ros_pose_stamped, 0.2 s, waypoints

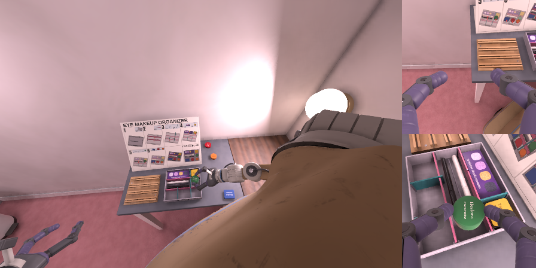R 311 -227 72, 63 43 -65, 57 -82 0, 35, tips 0 -27 146, 0 26 146. L 389 215 260, 62 -44 -64, -58 -81 0, 52, tips 0 34 146, 0 -34 146. Base. Head -41 48. Camera 72 -52 754, 50 -44 -74, -66 -75 0
right_pose: {position: {x: 0.3109, y: -0.2267, z: 0.0718}, orientation: {x: -0.866, y: -0.270, z: -0.401, w: 0.124}}
right_gripper: {position: 0.0355}
right_thumb: {thumb_x: 0.0000, thumb_y: -0.0266, thumb_z: 0.1457}
right_index: {index_x: 0.0000, index_y: 0.0255, index_z: 0.1464}
left_pose: {position: {x: 0.3895, y: 0.2151, z: 0.2604}, orientation: {x: 0.864, y: -0.276, z: 0.402, w: 0.128}}
left_gripper: {position: 0.0521}
left_thumb: {thumb_x: 0.0000, thumb_y: 0.0345, thumb_z: 0.1460}
left_index: {index_x: 0.0000, index_y: -0.0342, index_z: 0.1464}
base: {forward: 0.0000, left: 0.0000, turn_left: 0.000}
head: {pan: -0.723, tilt: 0.838}

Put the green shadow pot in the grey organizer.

right_pose: {position: {x: 0.3109, y: -0.2272, z: 0.0640}, orientation: {x: -0.866, y: -0.269, z: -0.402, w: 0.124}}
right_gripper: {position: 0.0209}
right_thumb: {thumb_x: 0.0000, thumb_y: -0.0172, thumb_z: 0.1431}
right_index: {index_x: 0.0000, index_y: 0.0124, index_z: 0.1429}
left_pose: {position: {x: 0.3898, y: 0.2152, z: 0.2603}, orientation: {x: 0.864, y: -0.276, z: 0.402, w: 0.128}}
left_gripper: {position: 0.0522}
left_thumb: {thumb_x: 0.0000, thumb_y: 0.0346, thumb_z: 0.1460}
left_index: {index_x: 0.0000, index_y: -0.0339, index_z: 0.1464}
base: {forward: 0.0001, left: 0.0000, turn_left: 0.000}
